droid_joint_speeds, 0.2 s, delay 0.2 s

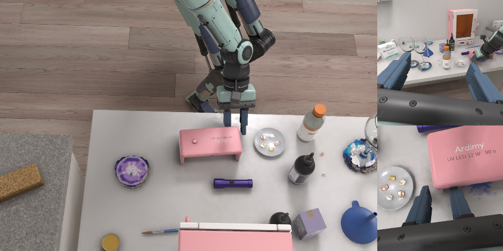R joints 52 28 33 125 48 -40 129, 349 -408 37, 46 -39 -80, -65 -76 -1, 32. L joints 17 1 3 146 101 65 0, 293 72 288, 57 -82 -7, -81 -54 -24, 94. Torso joints 260. Camera 625 -936 1199, -29 34 -89, 72 69 4

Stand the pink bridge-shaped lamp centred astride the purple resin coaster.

[0.00, -0.01, 0.00, 0.00, 0.01, 0.01, -0.01, 1.00, 0.00, 0.00, 0.00, 0.00, 0.00, 0.00, 0.00, 0.00, 0.000]
